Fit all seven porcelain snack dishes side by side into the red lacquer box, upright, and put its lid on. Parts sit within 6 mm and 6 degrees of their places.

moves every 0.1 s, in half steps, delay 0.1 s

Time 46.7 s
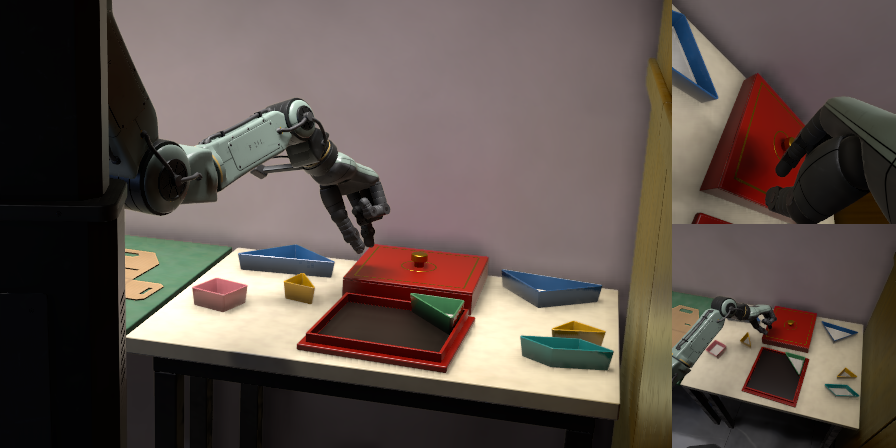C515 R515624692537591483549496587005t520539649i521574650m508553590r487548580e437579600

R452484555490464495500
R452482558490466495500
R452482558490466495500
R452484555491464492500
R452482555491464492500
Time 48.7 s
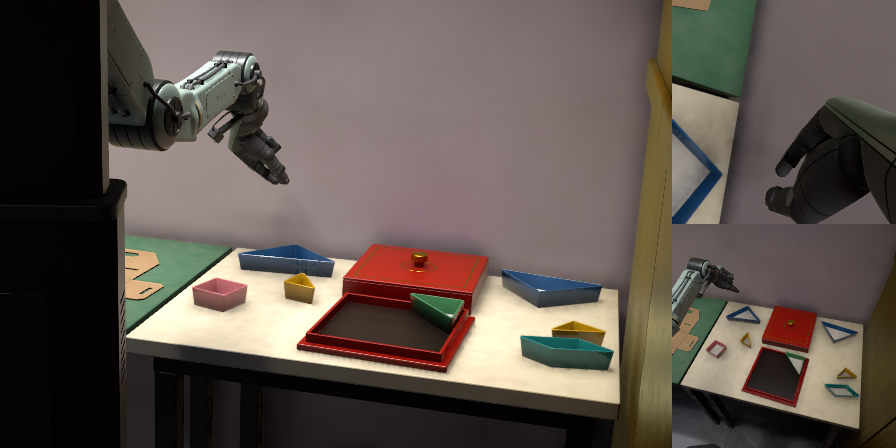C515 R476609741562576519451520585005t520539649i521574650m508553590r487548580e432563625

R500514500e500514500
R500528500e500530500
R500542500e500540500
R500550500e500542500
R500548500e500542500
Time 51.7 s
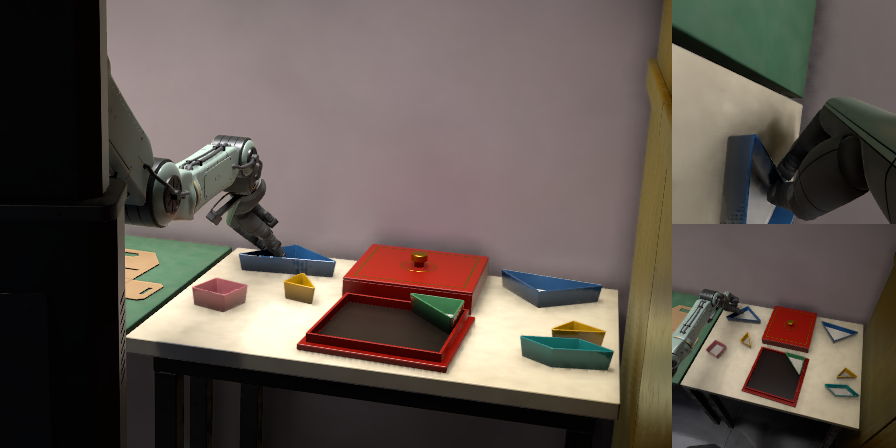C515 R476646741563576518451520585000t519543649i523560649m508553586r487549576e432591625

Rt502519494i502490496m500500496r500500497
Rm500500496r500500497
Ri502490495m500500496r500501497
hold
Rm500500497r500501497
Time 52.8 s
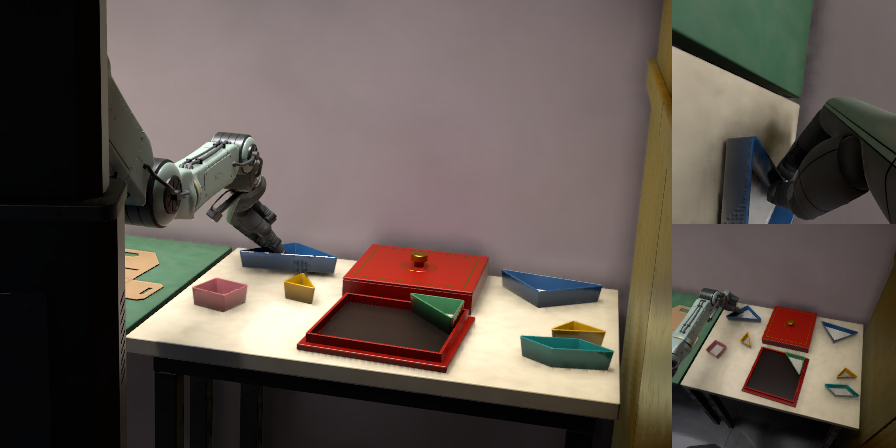C515 R476644741563576518451520585000t520543649i523560649m508554576r487551568e432591625

R500462500
R500472500
R500484500
hold
hold
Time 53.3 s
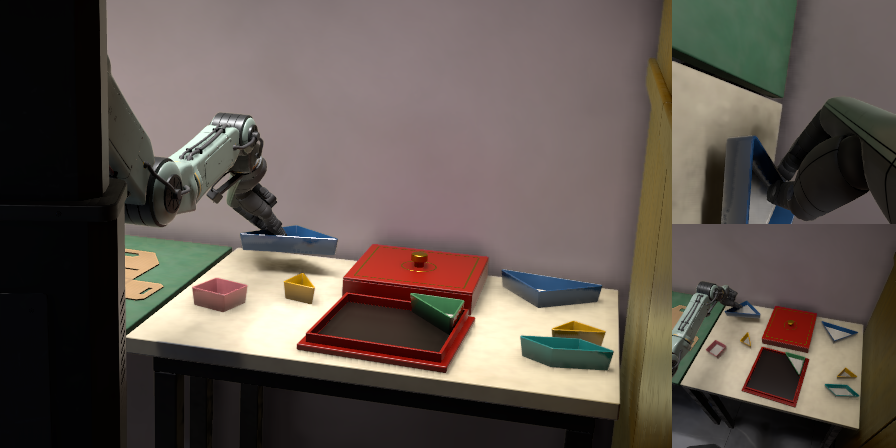C515 R476636741563576518451520585000t520543649i523560649m508555576r487552567e432591625

hold
R500494500
R500486497t503519493i501491496
R509478479
R517476456500502500500
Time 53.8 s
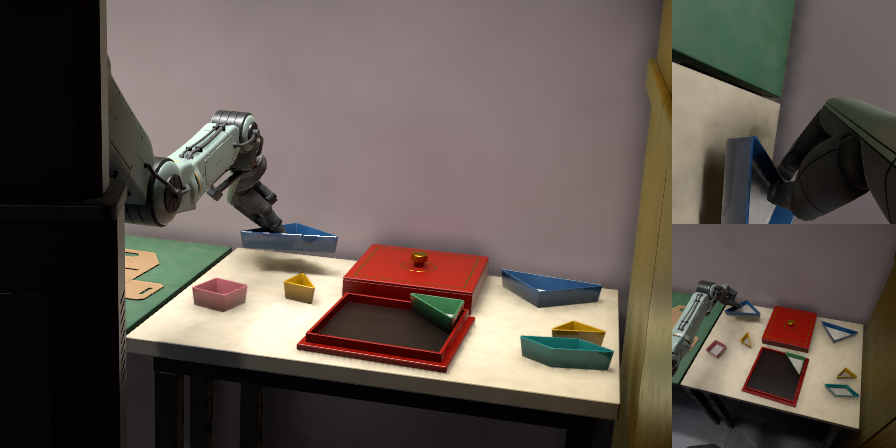C515 R476634741563575518451520585000t520543649i523560649m508555576r487552567e432591625

R527480431500504500500
R536488410500504500500
R539496402500506500500
R539500402500506500500
R539500402500506500500
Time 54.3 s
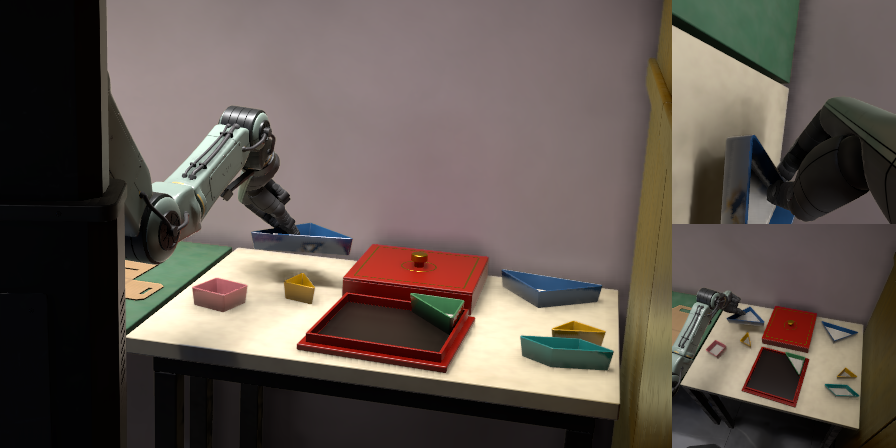C515 R483630721563576517454519587000t520543649i523560649m508555576r487552567e433602611

R539500402500506500500
R541502401500506500500
R542502402500506500500
R541500404500506500500
R539500402497508500500
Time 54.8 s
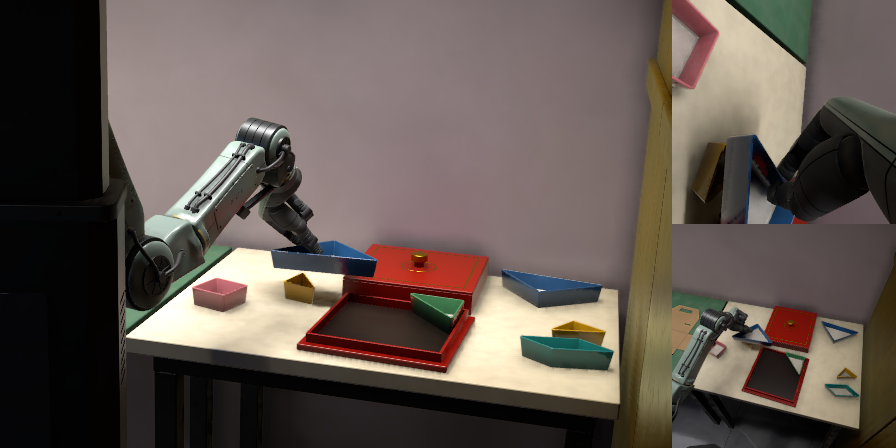C515 R494630693563576516457517589000t520543649i523560649m508555576r487552567e432611592

R539502402497508500500
R539502402500506500500
R539500402500506500500
R539500402500506500500
R541500404500506500500
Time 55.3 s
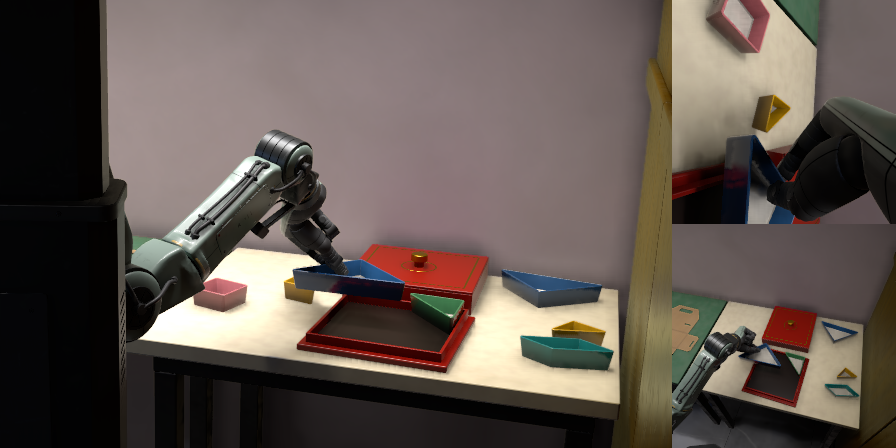C515 R505630666564576513462516591000t520543649i523560649m508555576r487552567e430616577

R539502405500506500500
R531510423
R522514446497504500500
R512512474497504500500t503520493i501492496
R505504493
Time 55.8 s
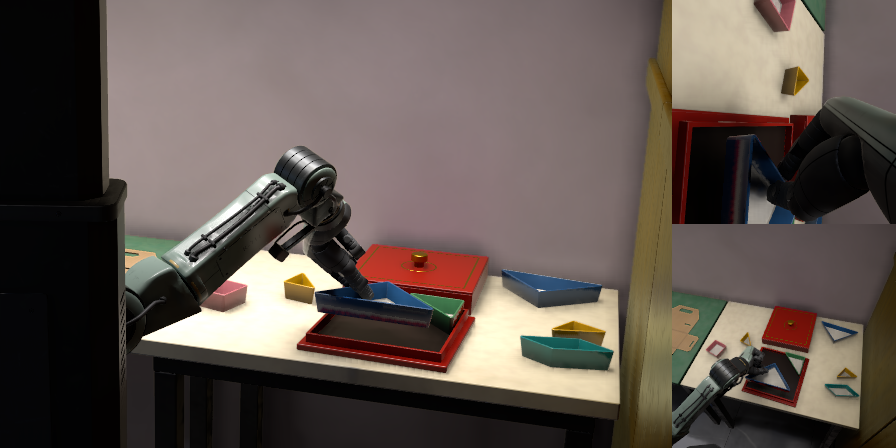C515 R514632644564576511466515593000t520543649i523560649m508555576r487552567e427618568

hold
hold
R499514498498498501500
R499528498496498501500
R500532500
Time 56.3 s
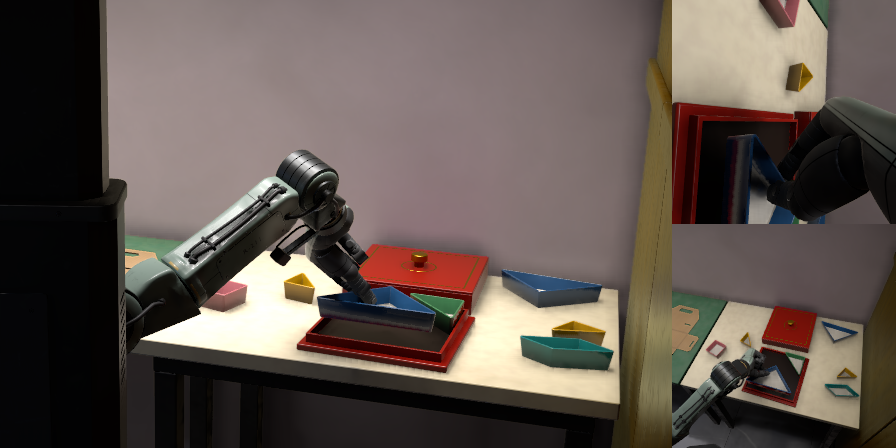C515 R515634643564576511466516593000t520544649i523560649m508555576r487552567e427618568

R500530500
R497526497
R497520497
R497514497
R500508497
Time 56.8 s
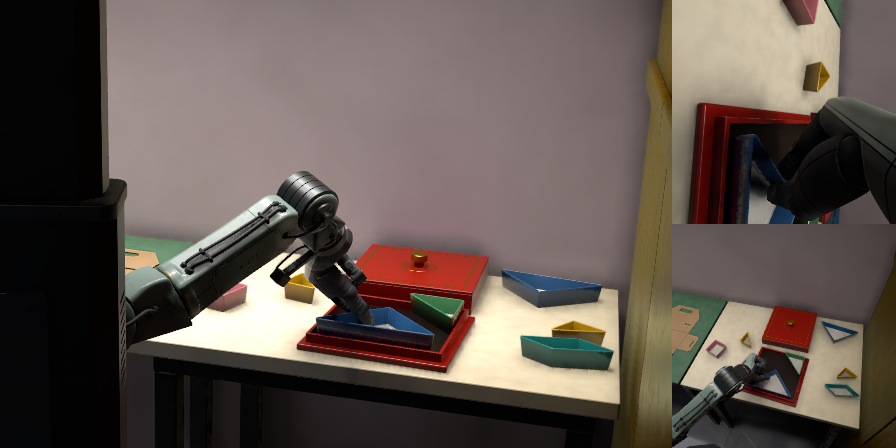C515 R515642642564576509466517592000t520544649i523560649m508555576r487552567e425619566

R502502499500498500500
R500500500
R500500500500500500500
hold
Rt503516495i501494498
Rt501505499i500498500
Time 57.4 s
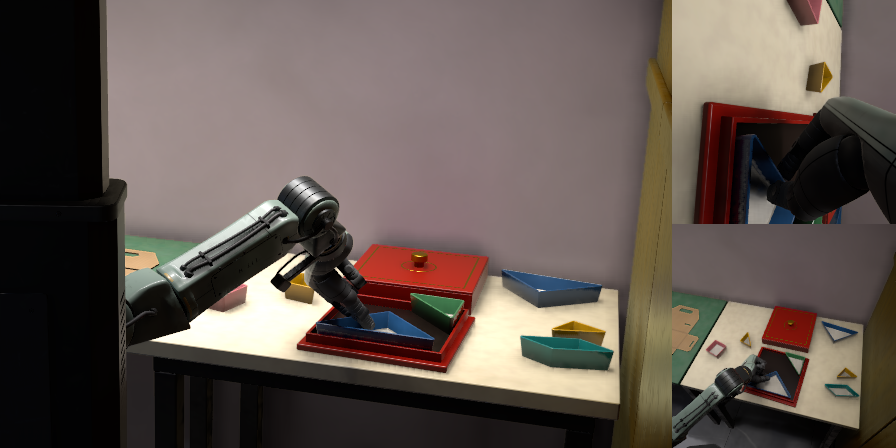C515 R515643642564576510465517592000t520544649i523560649m508555576r487552567e424619566

Rt500499500i500501500
hold
Rt500499500
Rt500499500i500500501
Rt500497500i499502501
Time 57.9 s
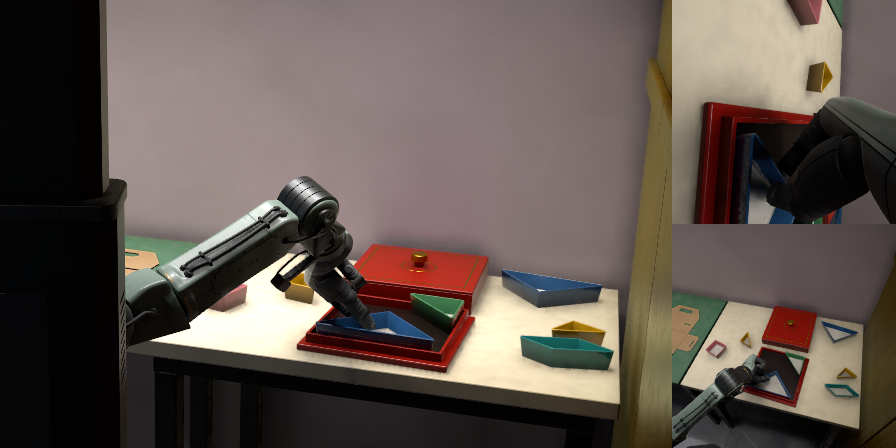C515 R515643642564576510465517592000t520542649i522562650m508555576r487552567e424619566

Rt500493500i499507501m500499504r500498503
Rt500492500i498513501m500498508r500497507
Rt500496500i498513501m500498509r500497508
Ri498511501m500499508r500498508
Rt500502500i499508500m500500506
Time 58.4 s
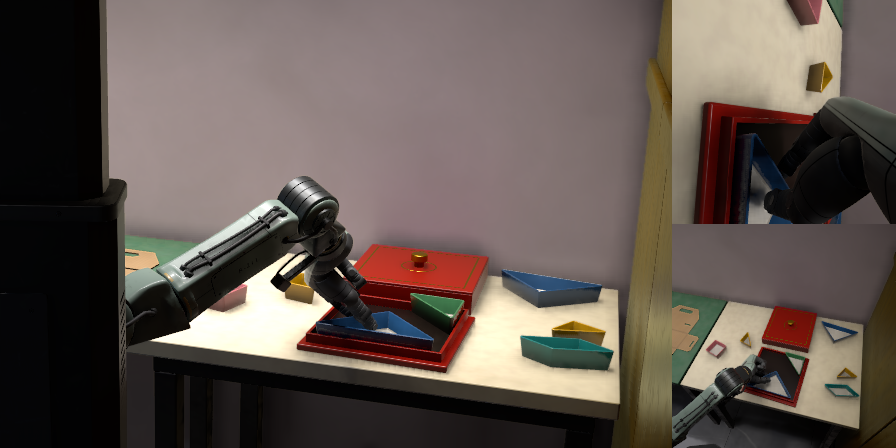C515 R515643642564576510465517592007t519534649i521569652m508552583r487549574e424619566

Rt500503500i499506500r500500504
Rt500503499i499506499
Rt500503499m500500501
Rt500502500i500503499
Ri500499498
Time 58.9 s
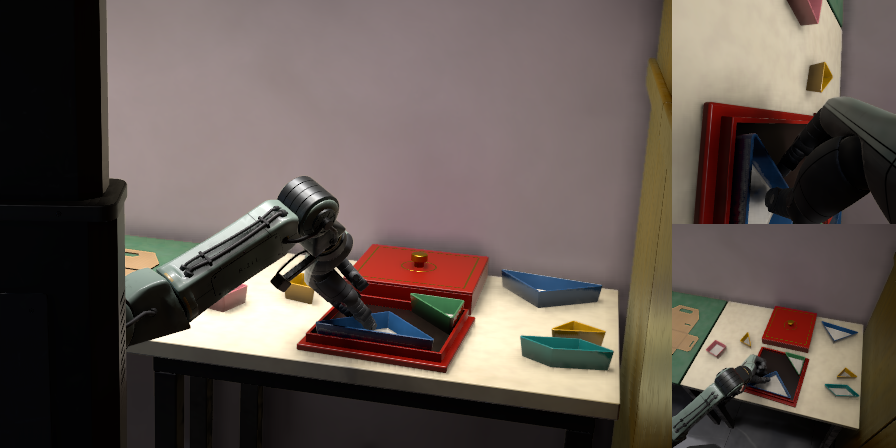C515 R515643642564576510465517592006t520538648i521575652m508552589r487549580e424619566

hold
R500498500
R500490500
R500482500
R500474500
